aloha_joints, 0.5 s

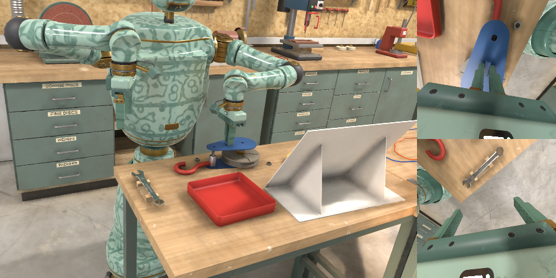R joints 132 62 -109 115 143 -112 28, 438 -296 244, 0 1 -100, 87 -50 0, 110. L joints 90 34 -90 121 115 -109 29, 398 103 90, 1 0 -100, -100 8 -1, 12. Torso joints 273. Base. Camera 1382 -643 622, -76 51 -40, 52 85 8
[1.576, 0.585, -1.567, 2.117, 2.004, -1.904, 0.499, 0.11, 2.298, 1.080, -1.900, 2.012, 2.503, -1.955, 0.487, 1.00, 0.273, 0.000, 0.000, 0.000]

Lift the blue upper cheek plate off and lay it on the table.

[1.525, 0.885, -1.495, 2.229, 2.011, -1.922, 0.248, 0.00, 2.300, 1.083, -1.900, 2.012, 2.504, -1.957, 0.486, 1.00, 0.272, 0.000, 0.000, 0.000]
